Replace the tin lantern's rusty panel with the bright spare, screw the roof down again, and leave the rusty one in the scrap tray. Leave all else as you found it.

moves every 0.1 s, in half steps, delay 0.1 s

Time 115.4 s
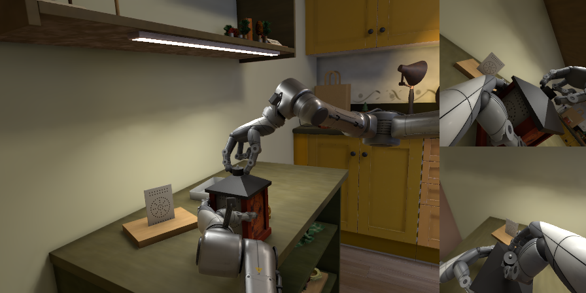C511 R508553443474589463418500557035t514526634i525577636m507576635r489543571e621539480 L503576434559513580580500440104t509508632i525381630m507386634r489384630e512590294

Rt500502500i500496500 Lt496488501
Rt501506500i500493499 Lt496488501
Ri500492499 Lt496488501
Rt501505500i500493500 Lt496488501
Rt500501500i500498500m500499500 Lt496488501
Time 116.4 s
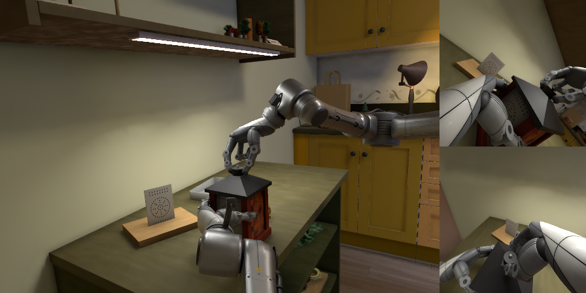C511 R508553443474589463418500557025t515531634i525569635m507575635r489543569e621539480 L503576434559513580580500440104t509508632i525381630m507386634r489384630e512590294

R503488499t502519494r500500497 Lt496488501
R503476499t501519494r500500497 Lt496488501
R503466499t501519494i498489496r500500497 Lt496488501
R501452498t501519494i498488496m500496499r500501497e490466503 Lt496488501
R501442498t501518494r500501497 Lt496488501
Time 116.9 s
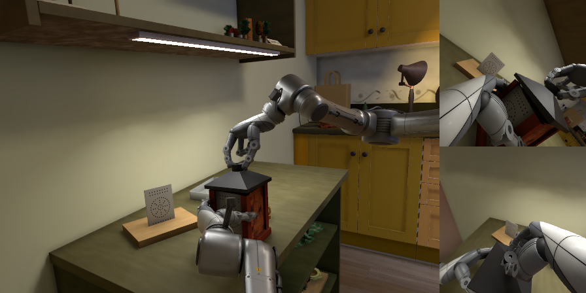C511 R508549443474589463418500557022t516533634i526570636m506571634r489543565e620537480 L503576434559513580580500440104t509508632i525381630m507386634r489384630e512590294

R503432499t501518494r500501497 Lt496488501
R503430499t501518494m500497500r500501498 Lt496488501
R503442497t501518495 Lt496488501
R503458497t501517495i498487496r500502499 Lt496488501
R503478499t501517495 Lt496488501
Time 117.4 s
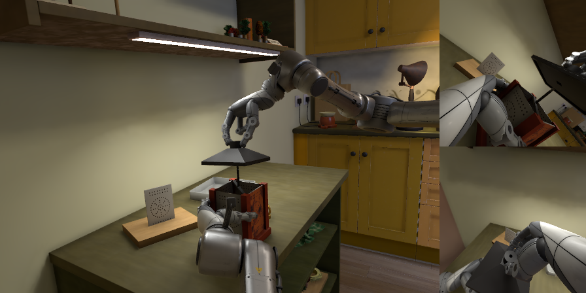C511 R508534443474589463418500557021t516533634i526570635m507570634r489545561e618527480 L503576434559513580580500441104t509508632i525381630m507386634r489384630e512590294

Rt501518495 Lt496488501
Rt501518495 Lt496488501
Rt501518495 Lt496488501
R504498501t501518494 Lt496488501
R509492510t501518494 Lt496488501
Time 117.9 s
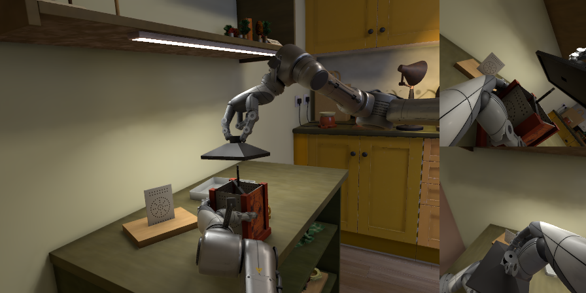C511 R508532443474589463418500557021t516533634i526570635m507570634r489547560e617525480 L503576434559513580580500441104t509508632i525381630m507386634r489384630e512590294

R518488521502500501500t501518494m500498500 Lt496488501
R536488541t501517494i498486496 Lt496488501
R552496562504500500500t500517494 Lt496488501
R562512574504500500500t500517494 Lt496488501
R563528579504500500500t500517494 Lt496488501
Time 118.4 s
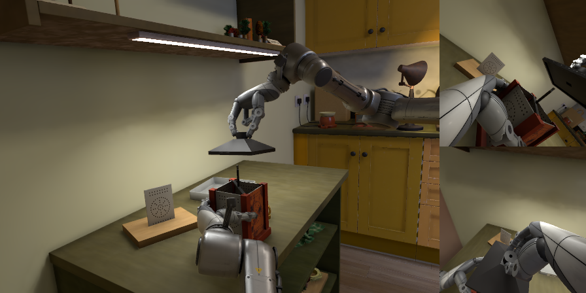C511 R514530451474590464418499557021t516533634i526571636m507570634r489547560e625525483 L502576434559513580580500441104t509508632i525381630m507386634r489384630e512590294

R562546576505500498500t500517494 Lt496488501
R558552573505498498500t500517494e579520512 Lt496488501
R555560569504498500500t500517494e580524508 Lt496488501
R554564567506500500500t500517495e575524504 Lt496488501
R551572564t500517495 Lt496488501
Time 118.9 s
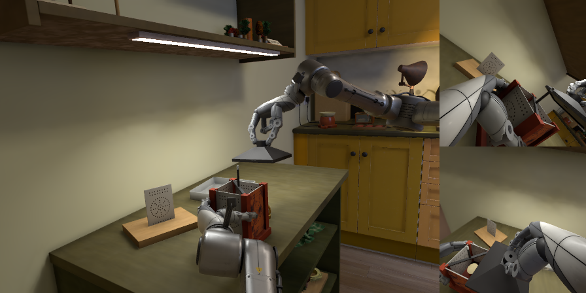C511 R529542471475591468417497556021t516533633i526570636m507570634r489547560e646530487 L503576434559513580580500441104t509508632i525381630m507386634r489384630e512590294

R548574560505500498500t500517495 Lt496488501
R545580557505500498500t500517495m500499500 Lt496488501
R543582552506500500500t500518494 Lt496488501
R540586549506500500500t500518494 Lt496488501
R537588545506500500500t500517494 Lt496488501
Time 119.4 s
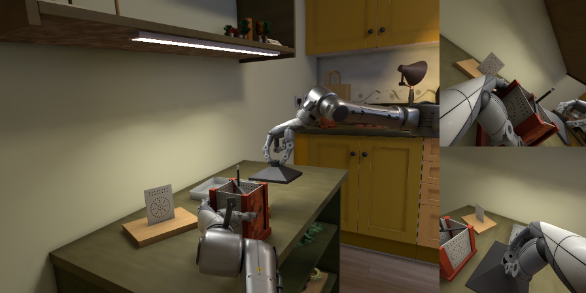C511 R541562487475593472417495556021t516533634i526570636m507570634r489547560e663537486 L503576434559513580580500441104t509508632i525381630m507386634r489384630e512590294

R530588539504500500500t500517494 Lt496488501
R524582528504500500500t500517494 Lt496488501
R513566516t500517495 Lt496488501
R507550505t500517495i497486495 Lt496488501
R503530499t500517495 Lt496488501
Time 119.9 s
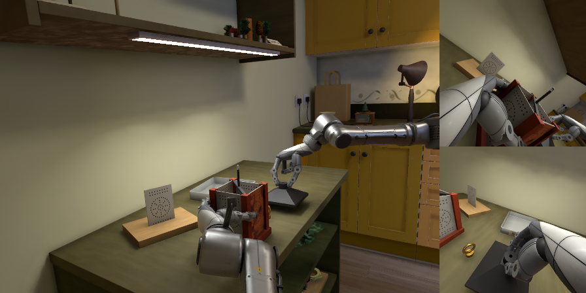C511 R548584496476594475417493556021t516533633i526570636m507570634r489547560e670546483 L503576434559513580580500441104t509508632i525381630m507386634r489384630e512590294

R501516498t500514496i498488496 Lt496488501
R501504498t500506499i500496499m500499500 Lt496488501
Rt500500499i501501500m500501500 Lt496488501
Rt500500499 Lt496488501
Rt500500499i500501500m500502500 Lt496488501
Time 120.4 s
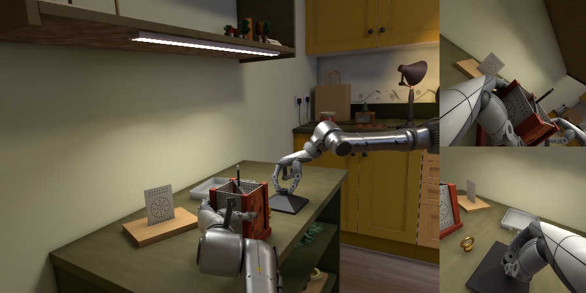C511 R548588496475594476417493556022t515532634i526571636m507570634r489547560e671548482 L503576434559513580580500441104t509508632i525381630m507386634r489384630e512590294

Rt500499500i500501500m500502501 Lt496488501
Rt500498500i500502500m500504501 Lt496488501
Ri500502500m500504501 Lt496488501
Rm500505501 Lt496488501
Rm500501500 Lt496488501
Rt500499501r500498505 Lt496488501
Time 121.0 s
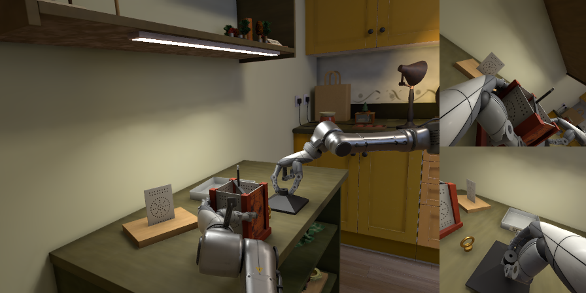C511 R548589496476594475417493556029t515529633i526574636m507574635r489547560e671549482 L503576434559513580580500441104t509508632i525381630m507386634r489384630e512590294

Rm500499501r500497507 Lt496488501
Rt500499501r500497507 Lt495488501
Rt500499500r500499506 Lt495488501
R500496496r500500504 Lt495488501
Lt495488501
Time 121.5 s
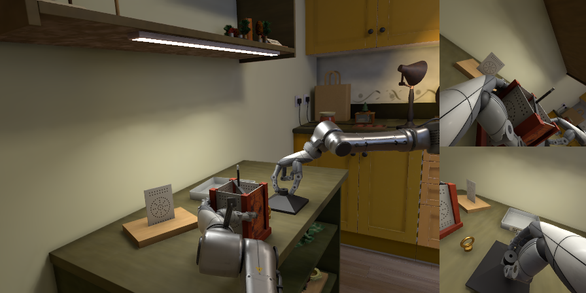C511 R548589496476594475417493556030t515528634i526574636m507574636r489543568e671548482 L503576434559513580580500441104t509508632i525381630m507386634r489384630e512590294

Lt495488501
Rr500500501 Lt495488501
Lt495488501
R501492498t499497500i500503500m500503500 Lt495488501
R501482498t499496500i500504500m500504500 Lt495488501
R498462493t500503500i500495500m500496500 Lt495488501
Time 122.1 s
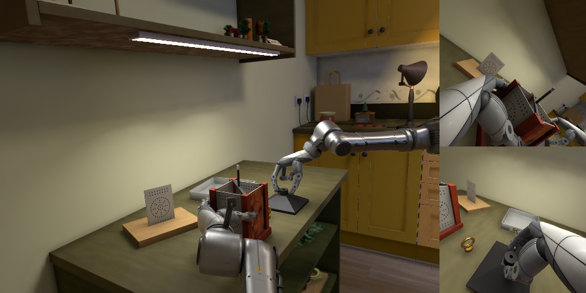C511 R548588496476594475417493556033t515526634i526576636m507576636r489544571e670548482 L503576434559513580580500441104t509508632i525381630m507386634r489384630e512590294

R496442482501500498500t501508500i499491500m500491500 Lt495488501
R489426466t502512501i499488500m500488500 Lt495488501
R483420449503500497500t500505499i499497499m500498499e472466511 Lt495488501
R475424433503500497500t500499500i500498500m500499500e462468511 Lt495488501
R471432423505502498500t500500499i500498500m500498500e450478509 Lt495488501
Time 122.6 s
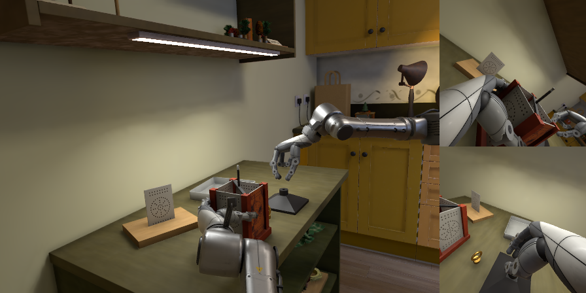C511 R546574490477594476417494556016t516534635i525566636m507567636r489544571e668542484 L503576434559513580580500441104t509508632i525381630m507386634r489384630e512590294

R468440418504502495500i501500500m500499500e438488507 Lt495488501
R465444415504500495500t501510498i500496498m500496498r500500498e432492505 Lt495488501
R462450412503500497500t500501501i500499500m500499500r500499500e425490502 Lt495488501
R461456409503500497500t500499500m500499500r500500501 Lt495488501
R460460406503500497500t500504498i499497499m500496499r500500499 Lt495488501
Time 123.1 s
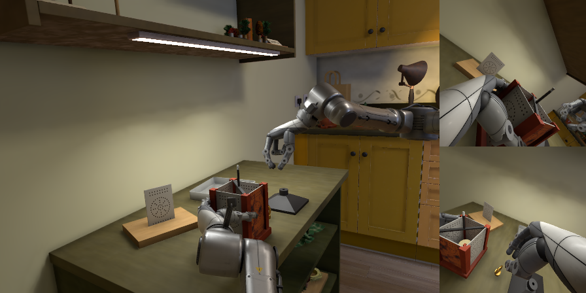C511 R537558468480596481418494557011t516537634i525564635m507565635r489543571e653538486 L503576434559513580580500441104t509508632i525381630m507386634r489384630e512590294

R458466406504500495500t500499500i501500500m499500500r500501500 Lt495488501
R455476407503500497500t500507499i500497499m500497499r500500499 Lt495488501
R452486410503500497500t501511497i499495499m499496498r500500497 Lt495488501
R452500416503502497500t501517494i498492497m500492497 Lt495488501
R453514430505502498500t499495501i500503501m500502501r500500501 Lt495488501
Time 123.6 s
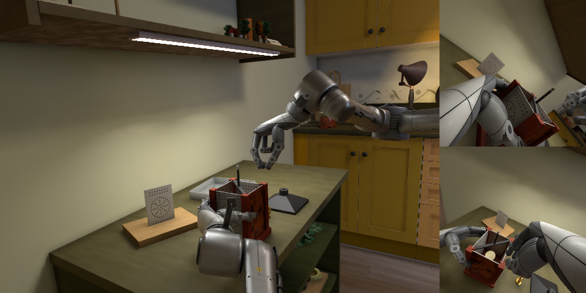C511 R525552445483597484418495557000t518545632i525560634m506560633r489544569e630536483 L503576434559513580580500441104t509508632i525381630m507386634r489384630e512590294

R464526448t498489504m501506503r500500503 Lt495488501
R478528473t498489504 Lt495488501
R492518488500500500500m500503501 Lt495488501
R499508497 Lt495488501
Lt495488501
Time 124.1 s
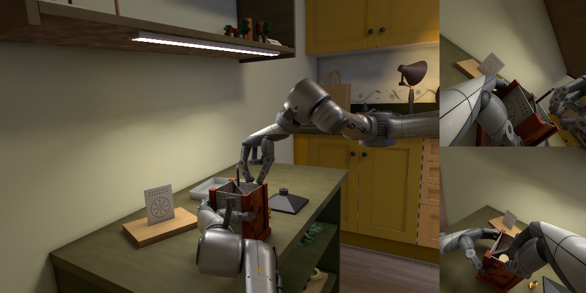C511 R518558436484598486419495558012t516537634i525564635m507565635r489544571e616539478 L503576434559513580580500441104t509508632i525381630m507386634r489384630e512590294

Lt495488501
R503498499 Lt495488501
Lt495488501
Lt495488501
Lt495488501
R504500501 Lt495488501
Lt495488501
Lt495488501
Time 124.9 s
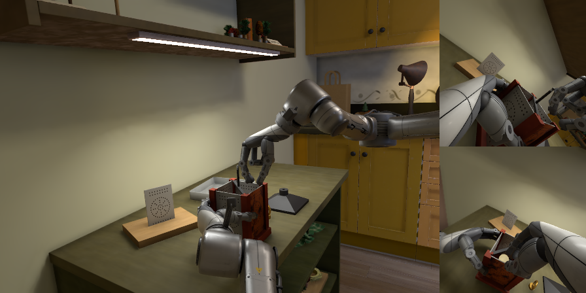C511 R518558437484598486419495558012t516537634i525564635m507565635r489544571e616539478 L503576434559513580580500441104t509508632i525381630m507386634r489384630e512590294

Lt495488501
Lt495488501
R503504499 Lt495488501
R503510499 Lt495488501m501505501
R503522497e503508499 Lt495488501
R503530497 Lt495488501
R503532499 Lt495488501
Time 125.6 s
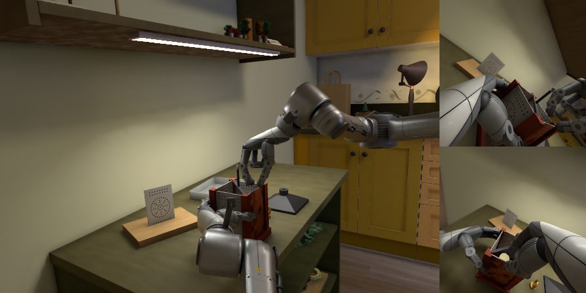C511 R518561436484598486419495558012t516537634i525564635m507565635r489544571e617540478 L503576434559513580580500441104t509508632i525381630m507386634r489384630e512590294

R503530499 Lt495488501
R503524499 Lt495488501
R503516499 Lt495488501
Lt495488501m500504500
R502500501 Lt495488501
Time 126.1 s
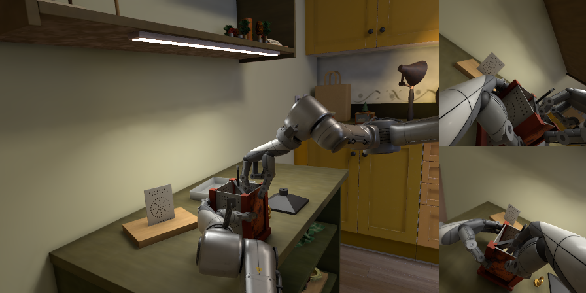C511 R518568436484598486419495558012t516537634i525564635m507565635r489544571e619545477 L503576434559513580580500441104t509508632i525381630m507386634r489384630e512590294

Rt500502500i500499500m500499500 Lt495488501
Rt501506500i500496500m500495500 Lt496488501
Ri500495500 Lt496488501
Rt501505500i500495500m500495500 Lt496488501
Rt501505500i500495500m500495500 Lt496488501
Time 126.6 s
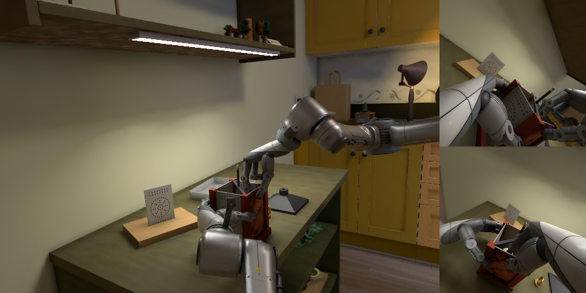C511 R518568437484598486419495558003t517542634i525560635m507561635r489544571e619545477 L503576434559513580580500441104t509508632i525381630m507386633r489384630e512590294

Ri500495500m500495500 Lt496488501
Rt500506498i500497499m500498499 Lt496488501
Rt501513494i499495497m499495496r500500497 Lt496488501
Rt502521491i498492496m499493495 Lt496488501
R503494499t502519492m499492495r500500497 Lt496488501
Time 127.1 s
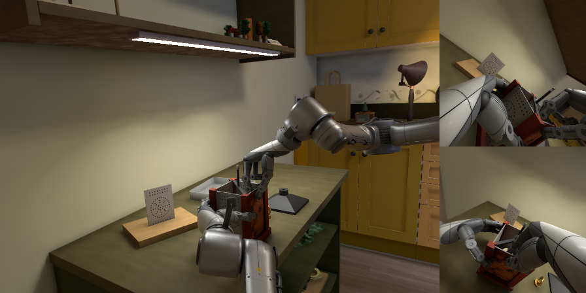C511 R518568437484598486419495558000t517544634i526558635m507558635r489544570e619545477 L503576434559513580580500441104t509508632i525381630m507386633r489384630e512590294

R503486499t502518493i497490496m500492496r500500497 Lt496488501
R503474499t502518493r500500497 Lt496488501
R501464498t502518493r500500497 Lt496488501
R501450498t502518493r500501497 Lt496488501
R503438499t502518493r500501497 Lt496488501
